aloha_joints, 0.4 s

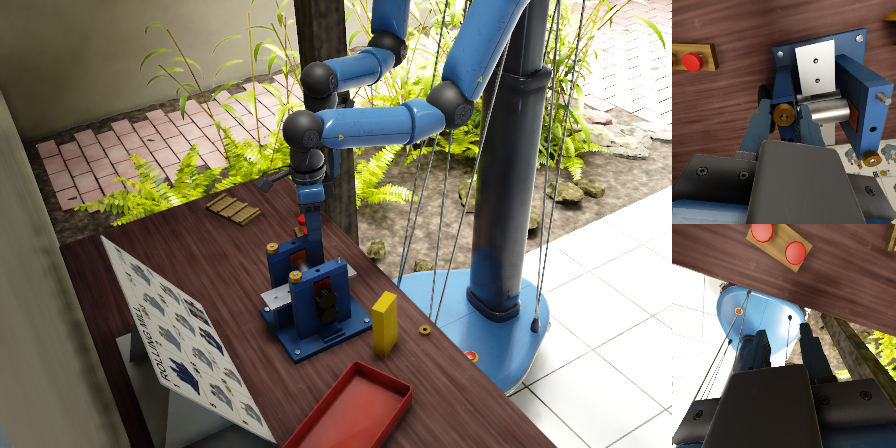R joints -30 6 100 0 -106 0, 418 -20 965, 0 0 -100, 50 -87 0, 35. L joints -3 20 83 0 -103 162, 558 187 978, 0 0 -100, 36 93 0, 30. Torso joints 828. Base. Camera 987 1169 1778, -35 -72 -60, -87 48 -7
[-0.061, 0.355, 1.448, -0.002, -1.800, 2.834, 0.32, -0.525, 0.108, 1.746, -0.001, -1.857, 0.001, 0.37, 0.828, 0.000, 0.000, 0.000]

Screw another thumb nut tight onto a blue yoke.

[-0.062, 0.355, 1.447, -0.002, -1.799, 2.899, 0.24, -0.525, 0.107, 1.746, -0.001, -1.856, 0.001, 0.37, 0.827, 0.000, 0.000, 0.000]
